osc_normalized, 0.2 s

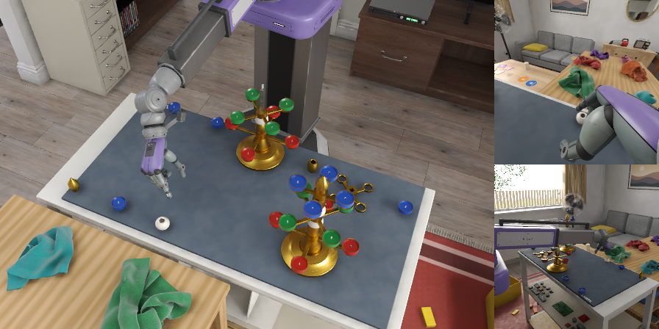R 823 169 118, -8 50 -86, 99 15 -1, 36, tips 15 9 122, 15 85 123, 7 36 86, -9 31 78, -19 32 70. Base. Camera 1427 774 1163, -56 -35 -76, -53 85 0

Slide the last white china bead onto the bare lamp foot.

[0.236, 0.001, -0.153, -0.002, 0.005, -0.180, 0.22, 0.000, 0.000, 0.000, 0.000, 0.000, 0.000, 0.000, 0.000, 0.000, 0.000, 0.000, 0.000, 0.000, 0.000, 0.000, 0.000, 0.000, 0.000]
